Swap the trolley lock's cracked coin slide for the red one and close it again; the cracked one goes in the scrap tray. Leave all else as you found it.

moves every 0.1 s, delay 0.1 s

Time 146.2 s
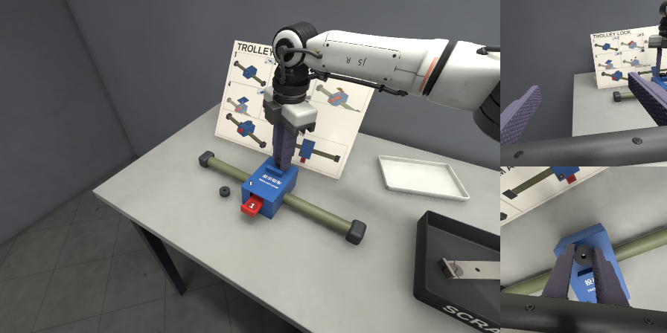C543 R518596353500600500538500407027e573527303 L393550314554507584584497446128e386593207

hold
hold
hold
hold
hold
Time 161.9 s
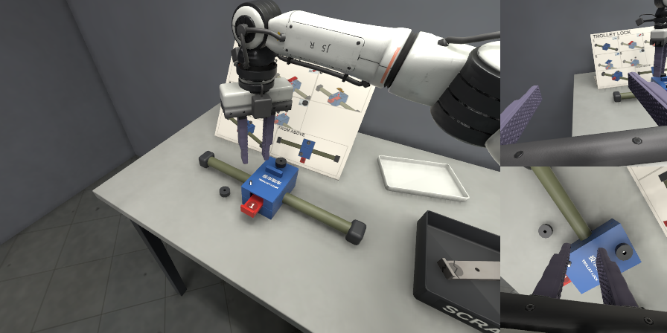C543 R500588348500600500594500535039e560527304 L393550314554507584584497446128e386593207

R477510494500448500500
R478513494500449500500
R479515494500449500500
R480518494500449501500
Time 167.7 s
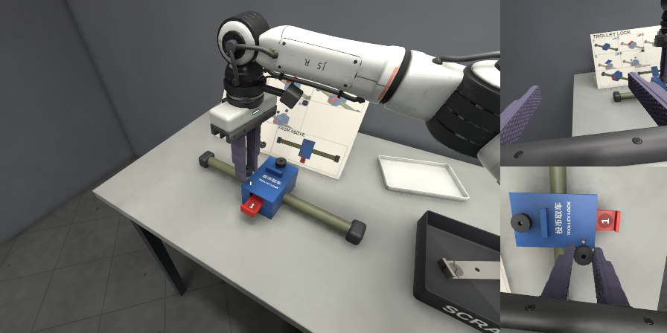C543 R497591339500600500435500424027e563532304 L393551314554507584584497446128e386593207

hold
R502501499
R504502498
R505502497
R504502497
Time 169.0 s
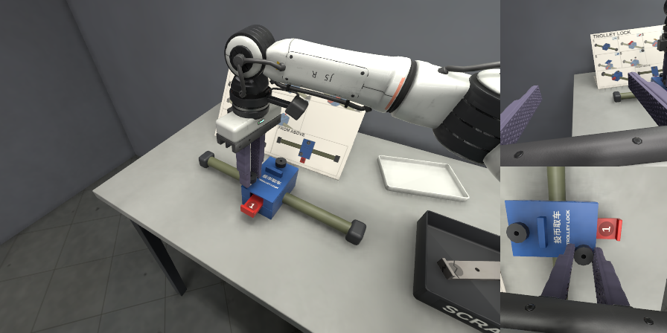C543 R499595338500600500435500424027e566534304 L393550314554507584584497446128e386593207

R500504500
hold
hold
R500502500500524500500
R500502500500548500500
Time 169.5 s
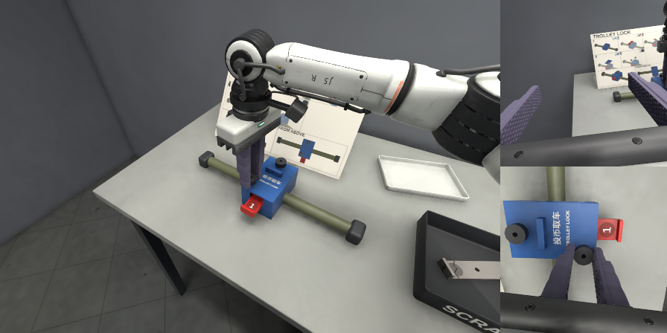C543 R499592339500600500434500425027e566530305 L393546316554507584584497446128e385589208

R500502500500558500500
R500502500500559501500
R500502500500559501500
R500502500500559500500
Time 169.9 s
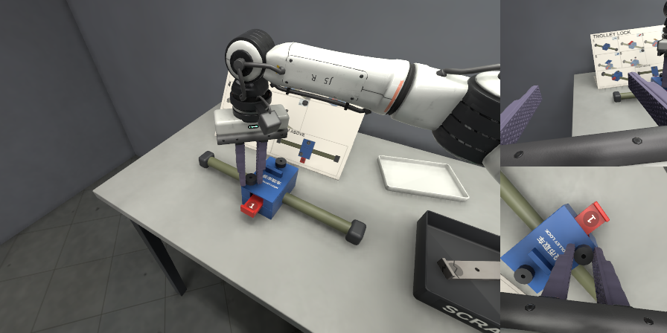C543 R499592339500600500400500494027e566530304 L393546316554507584584497446128e385589208

R500502500500559500500e499495500
R500502500500559501500
R500502500500559501500
R500502500500559500500
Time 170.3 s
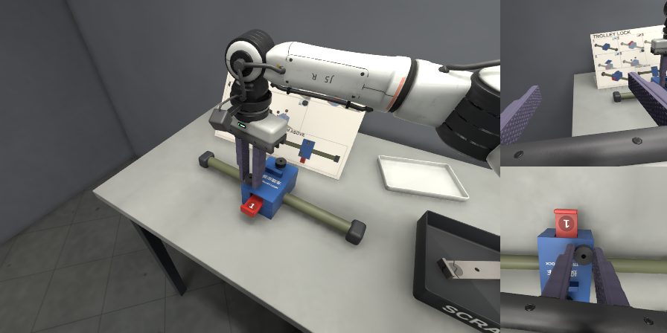C543 R499592339500600500431500573027e566529304 L393546316554507584584497446128e385589208

R500502500500559500500
R500502500500559501500
R500502500500559501500
R500502500500559500500
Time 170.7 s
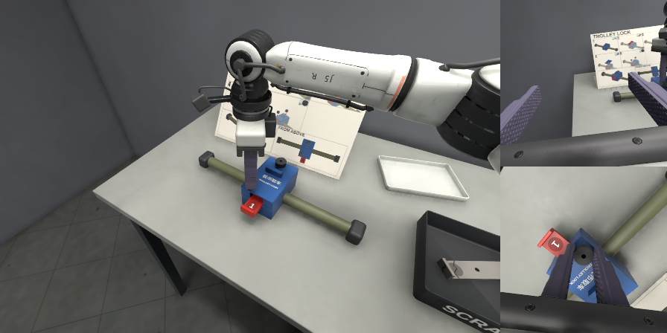C543 R499592339500600500512500599027e566528304 L393546316554507584584497446128e385589208

R500502500500559500500
R501502500500559500500
R501502500500559500500
R500502500500559500500
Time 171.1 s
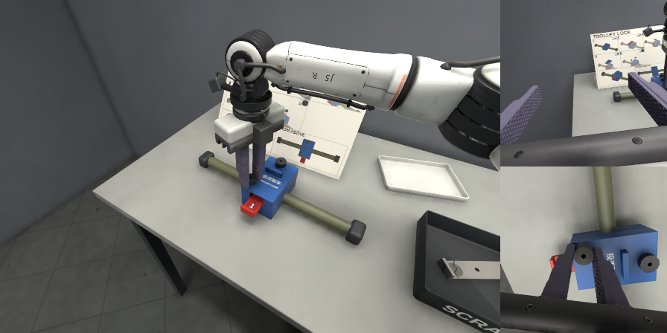C543 R499592339500600500584500554027e566527304 L393546316554507584584497446128e385589208

R500502500500559500500
R500502500500559500500
R500502500500559500500
R500502500500559500500
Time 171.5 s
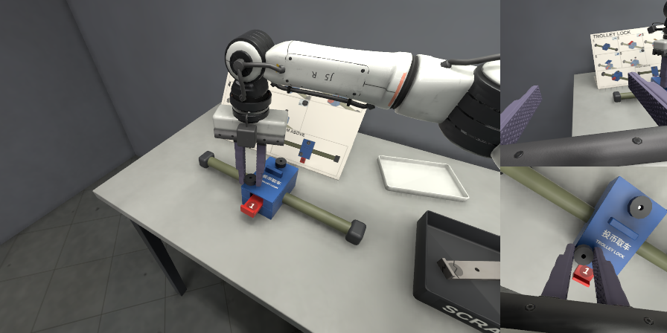C543 R499592339500600500595500470027e566527304 L393546316554507584584497446128e385589208

R500502500500559500500
R500502500500559500500
R500502500500559500500e501495499
R500502500500555500510
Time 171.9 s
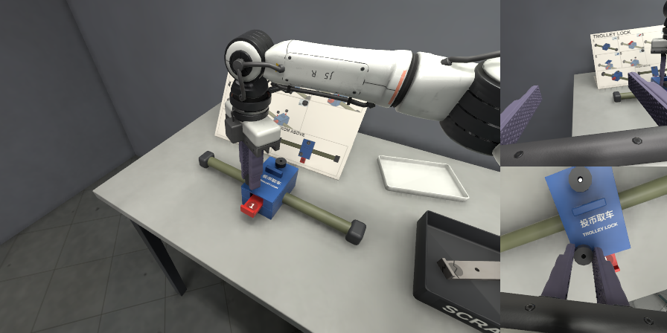C543 R499592339500600500537500407027e566526304 L393546316554507584584497446128e385589208

R500502500500534500508
R500502500500512500500
hold
hold
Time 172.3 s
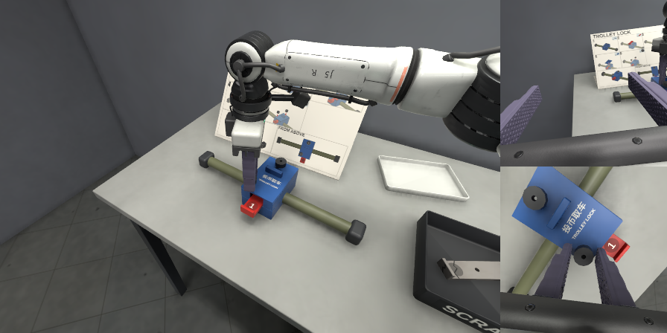C543 R499597338500600499487499401035e566529304 L393551314554507584584497446128e386593207

hold
R500499500500476500500
R500498500500451500500
R500498500500442500500
R500499500500442500500
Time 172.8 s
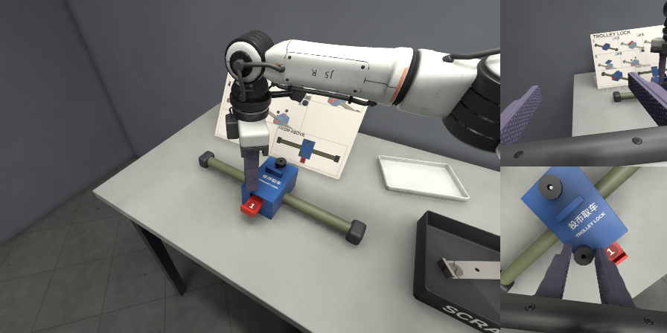C543 R499596338500600499523499403035e566529304 L393551314554507584584497446128e386593207

R500500500500441500500
R500501499500441500500
R500500500500441500500
R500500500500441500500
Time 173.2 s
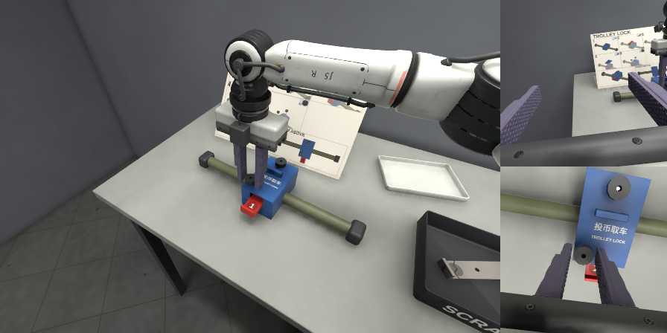C543 R499596338501600500590499456035e566531304 L393551314554507584584497446128e386593207

R500500500500442501500
R500500500500442501500
R500500500500441500500
R500500500500441500500
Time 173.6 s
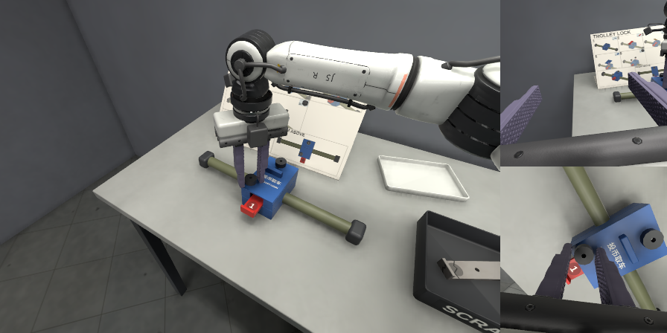C543 R499596338500600500591500541035e567532304 L393551314554507584584497446128e386593207

R500500500500441500500
R500500501500441500500
R500500500500441500500
R500500500500442500500
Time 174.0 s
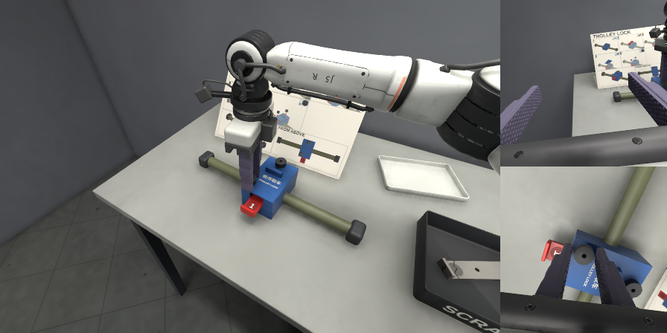C543 R499596338500600500525500597035e566533304 L393551314554507584584497446128e386593207

R500500500500442500500
R500500500500441500500
R500500500500441500500
R500500500500441500500
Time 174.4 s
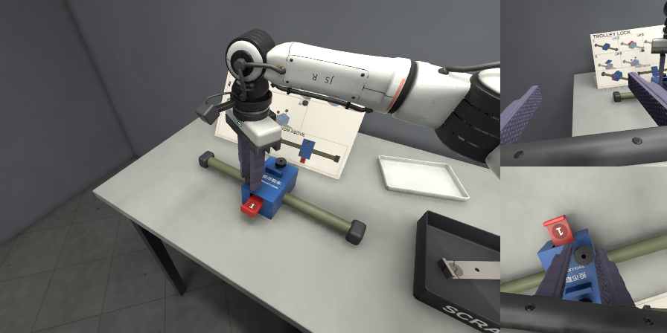C543 R499596338500600500441500581035e566534304 L393551314554507584584497446128e386593207

R500500500500441500500
R500500500500441500500
R500500500500442500500
R500500500500442500500
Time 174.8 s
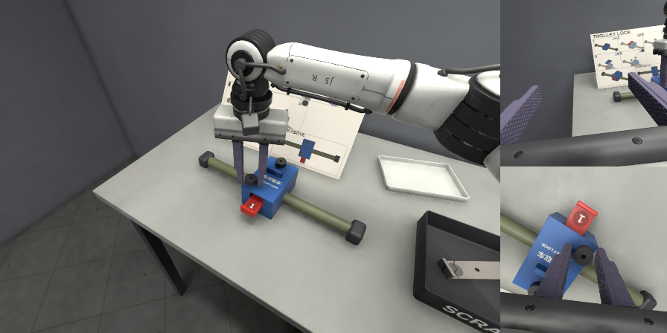C543 R499596338500600500400500505035e566534304 L393551314554507584584497446128e386593207

R500500500501441500500
R500500500501445500488
R500500500500466500500
R500500500500488499500
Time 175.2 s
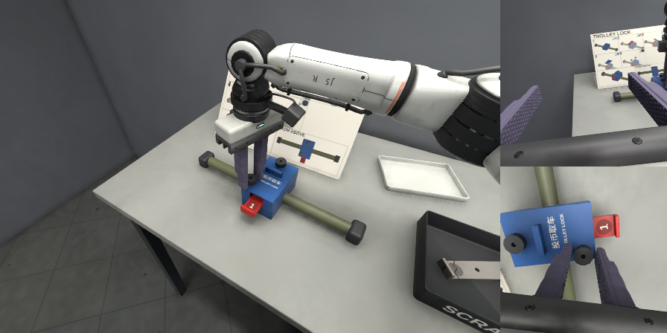C543 R499596338500600500431500428035e567535304 L393551314554507584584497446128e386593207

hold
R500500500500500500500
hold
R500500500500504500494
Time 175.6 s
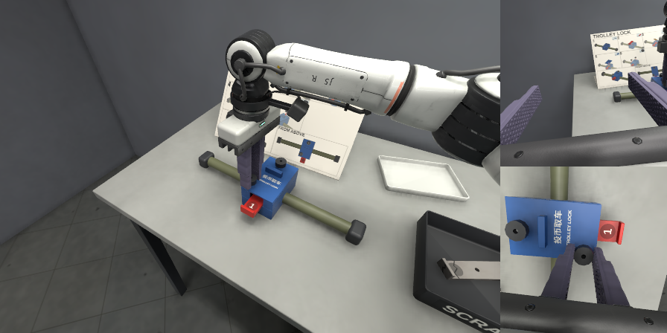C543 R499596338500600500439500421027e566535304 L393551314554507584584497446128e386593207

R500500500500525500500
R500500500500547500500
R500500500500557500500
R500500500500559500500
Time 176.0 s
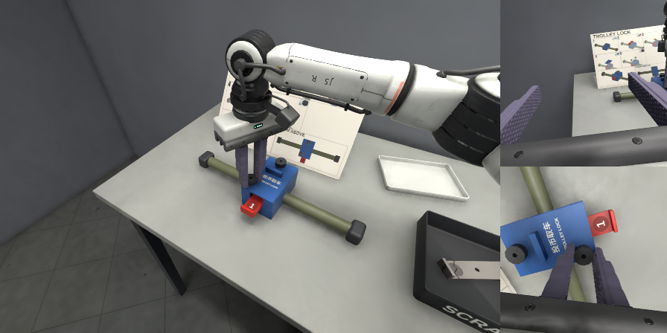C543 R499596338500600500410500457027e566535304 L393551314554507584584497446128e386593207

R500500500500559500500
R500500500500559500500e502495499
R500500500500559500500
R500500500500559500500
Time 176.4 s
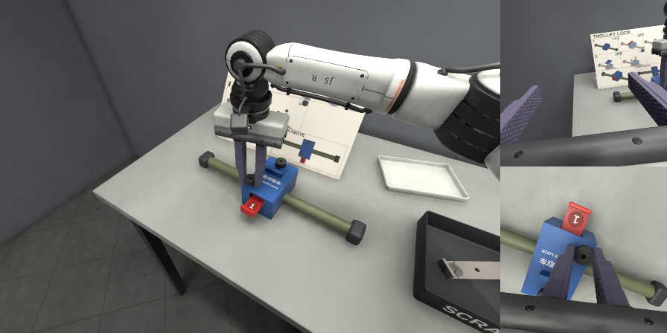C543 R499596338500600500410500543027e566534304 L393551314554507584584497446128e386593207

R500500500500559500500
R500500500500559500500
R500500500500559500500
R500500500500559500500
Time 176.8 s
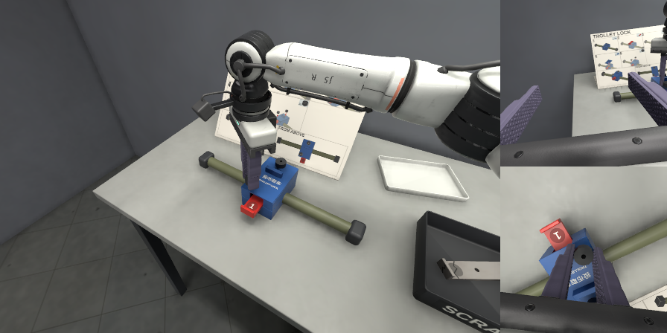C543 R499596338500600500477500597027e566533304 L393551314554507584584497446128e386593206

R500500500500559500500
R500500499500559500500
R500500499500559500500
R500500499500559500500
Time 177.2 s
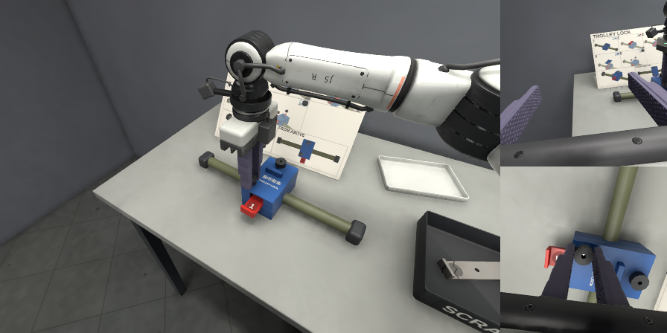C543 R499596338500600500561500579027e566532304 L393551314554507584584497446128e386593206

R500500499500559500500
R500500499500559500500
R500500499500559500500
R500500499500559500500
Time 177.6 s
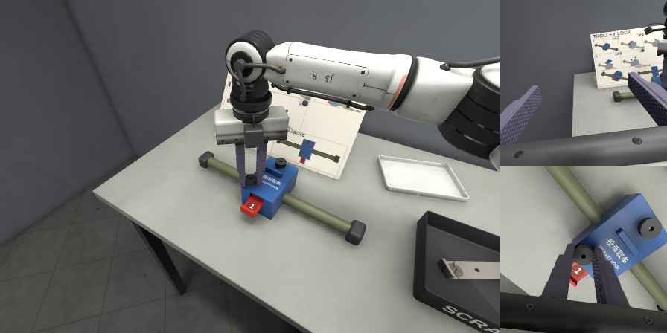C543 R499596338500600500600500503027e566532304 L393551314554507584584497446128e386593206

R500500499500559500500
R500500499500559500500
R500500499500559500500e500493499
R500500499500559500500
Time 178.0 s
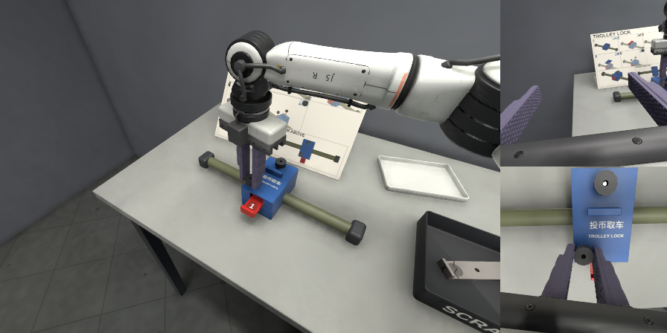C543 R499596338500600500565500424027e566531304 L393551314554507584584497446128e386593206

R500500499500559500500
R500500499500555500510
R500500499500534500508
R500500500500512500500
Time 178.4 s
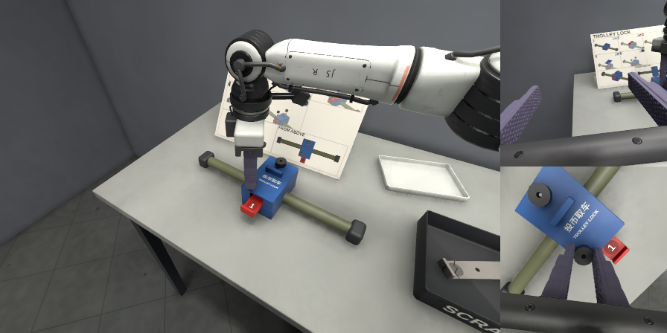C543 R499596338500600500489500401027e566528304 L393550314554507584584497446128e386593206

hold
hold
R500500500
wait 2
R500500500500475500500
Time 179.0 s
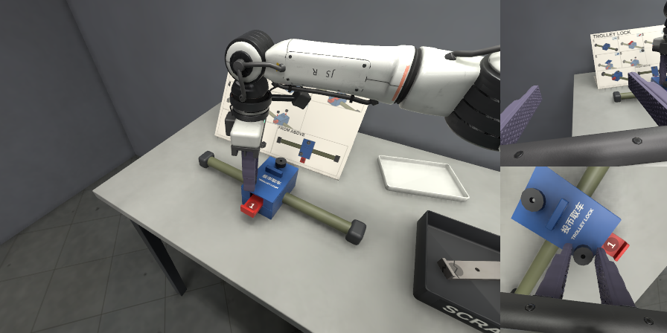C543 R499596338500600500485500401035e566528304 L393550314554507584584497446128e386593207

R500500500500451500500
R500500500500442500500
R500500500500441500500
R500500500500441500500
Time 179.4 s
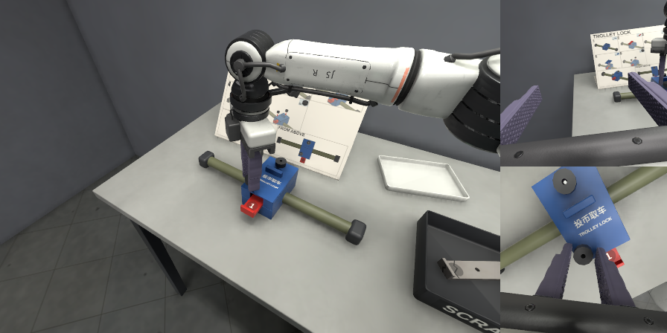C543 R499596338500600500541500409035e566529304 L393550314554507584584497446128e386593207

R500500500500441500500
R500500500500441500500
R500500500500441500500
R500500500500441500500
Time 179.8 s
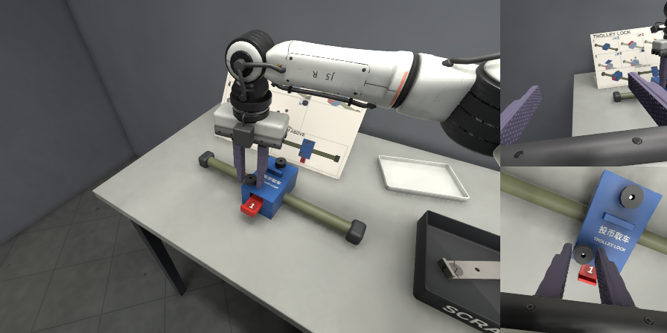C543 R499596338500600500597500475035e566531304 L393550314554507584584497446128e386593207

R500500500500442500500
R500501500500442500500
R500501500500441500500
R500500500500441500500
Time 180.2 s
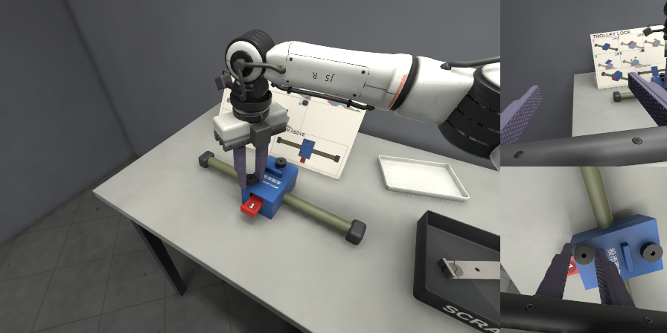C543 R499596338500600500581500559035e566532304 L393550314554507584584497446128e386593207

R500499501500441500500
R500500500500441500500
R499500500500441500500
R500500500500441500500
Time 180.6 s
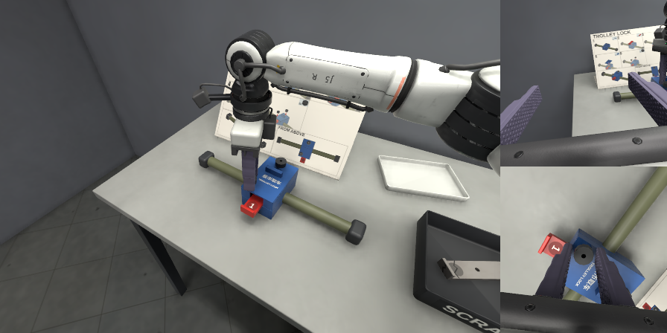C543 R499596338500600500505500600035e566533304 L393550314554507584584497446128e386593207

R500500500500441500500
R500500500500441500500
R500500500500442500500
R500500500500442500500
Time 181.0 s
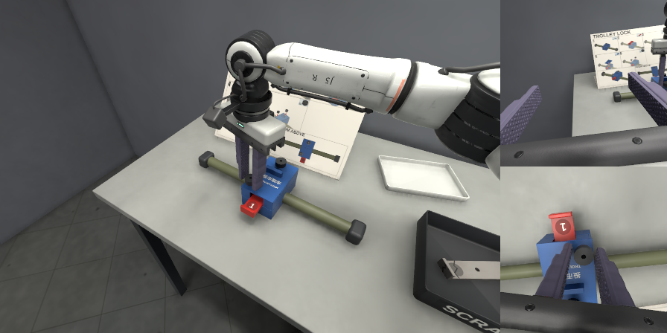C543 R499596338500600500425500567035e566534304 L393550314554507584584497446128e386593207

R500500500500441500500
R500500500500441500500
R500500500500441499500
R500500500500441499500
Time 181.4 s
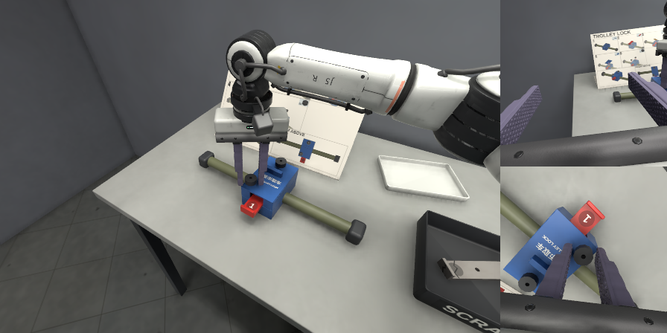C543 R499596338499600500401499485035e567534304 L393550314554507584584497446128e386593207

R500500500500445500488
R500500500500466500500
R500500500500488500500
hold
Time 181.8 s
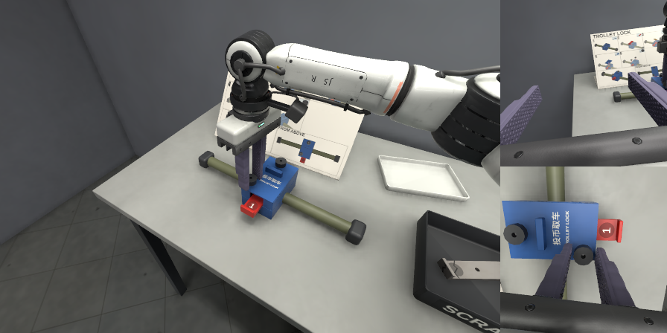C543 R499596338500600500437500423031e566535304 L393550314554507584584497446128e386593207

R500500500500504500500
R500500500500525500500
R500500500500547500495
R500500500500557500500
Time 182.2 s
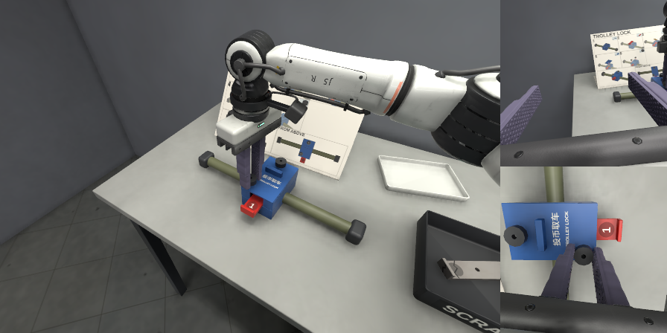C543 R499596338500600500427500432027e566535304 L393550314554507584584497446128e386593207

R500500500500558500500
R500500500500559500500
R500500500500559500500
R500500500500559500500e500496500
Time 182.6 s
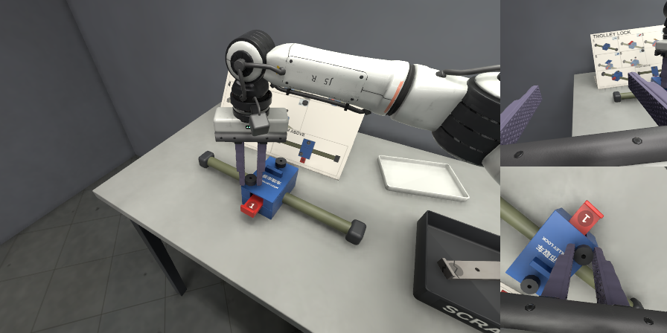C543 R499596338500600500401500512027e566534304 L393550314554507584584497446128e386593207

R500500500500559500500
R500500500500559500500
R500500500500559500500
R500500500500559500500
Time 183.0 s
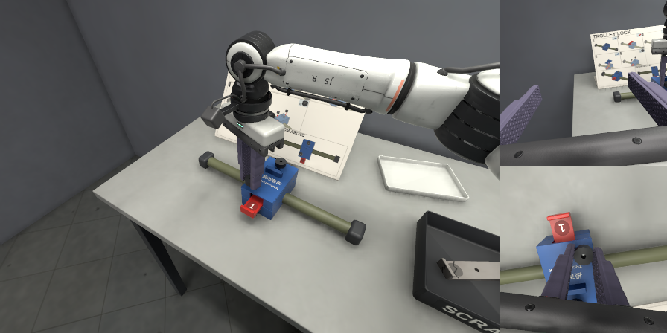C543 R499597338500600500447500585027e566534304 L393551314554507584584497446128e386593207

R500500500500558500500
R500500500500558500500
R500500500500559500500
R500500499500559500500
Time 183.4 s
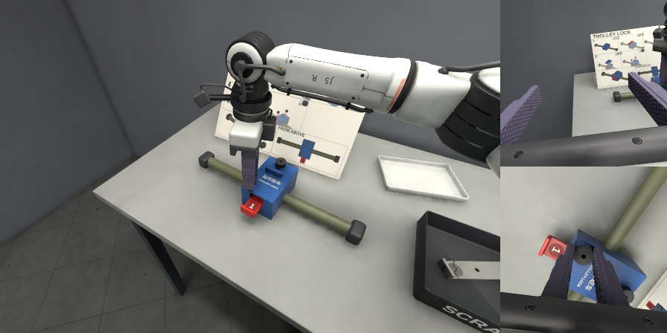C543 R499597338500600500531500595027e566533304 L393551314554507584584497446128e386593206

R500500499500559500500
R500500499500559500500
R500500499500559500500
R500500499500559500500e501495499
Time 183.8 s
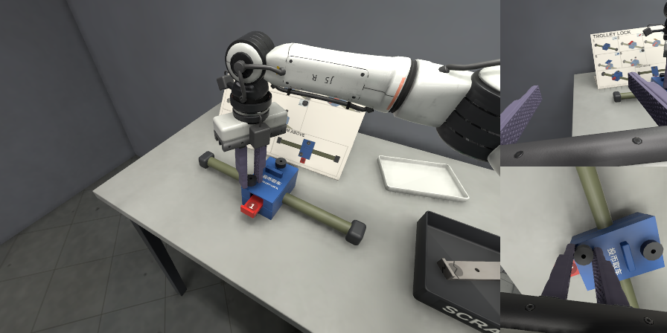C543 R499597338500600500594500535027e566533304 L393551314554507584584497446128e386593206

R500500499500559500500
R500500499500558500500
R500500499500558500500
R500500499500559500500
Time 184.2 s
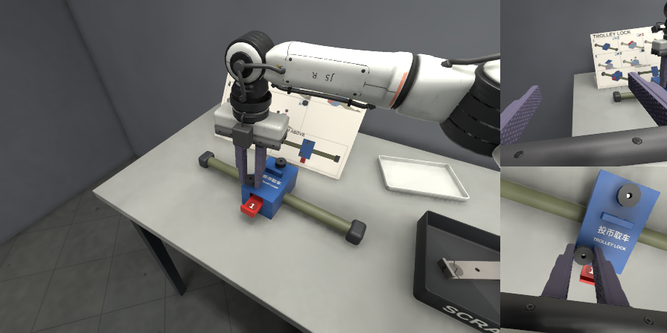C543 R499596338500600500587500450027e566531304 L393551314554507584584497446128e386593206

R500500499500559501500
R500500499500559501500
R500500499500555500510
R500500499500534500508
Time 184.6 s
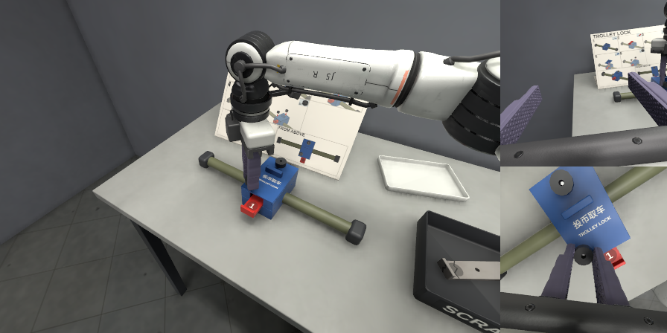C543 R499596338500600500516500401027e567530304 L393551314554507584584497446128e386593206

R500500500500512500500
hold
R500500500
hold
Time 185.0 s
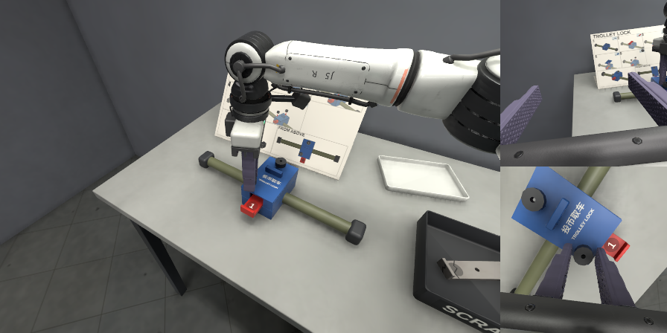C543 R499596338500600500485500401035e566529304 L393551314554507584584497446128e386593207

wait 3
R500500500500475500500
R500500500500451500500
R500500500500442500500
R500500500500441500500
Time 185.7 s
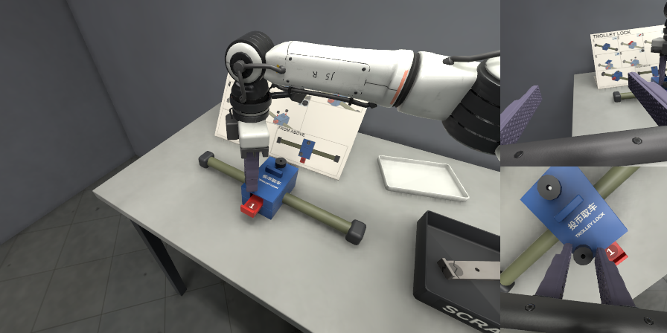C543 R499596338500600500522500402035e566530304 L393551314554507584584497446128e386593207

R500500500500441500500
R500500500500441500500
R500500500500441500500
R500500500500441500500
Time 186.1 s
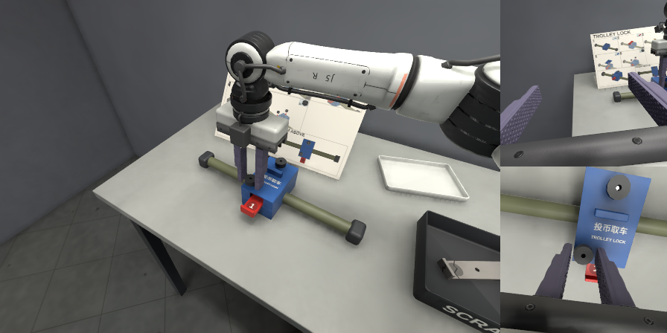C543 R499596338500600500589500455035e567531304 L393551314554507584584497446128e386593207

R500500500500441500500
R500500500500441500500
R500500500500441500500
R500500501500441500500
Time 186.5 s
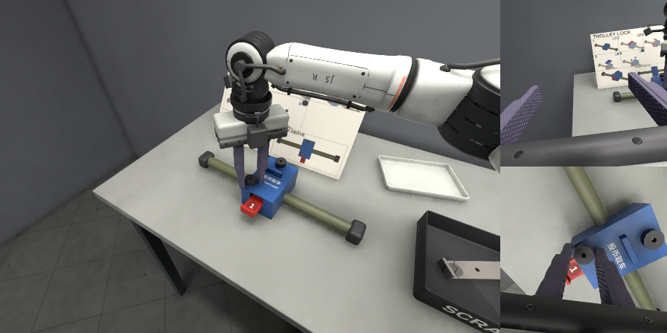C543 R499596338500600500591500541035e567532304 L393551314554507584584497446128e386593207

R499500501500441500500
R499500500500441500500
R500500499500441500500
R501500499500441500500
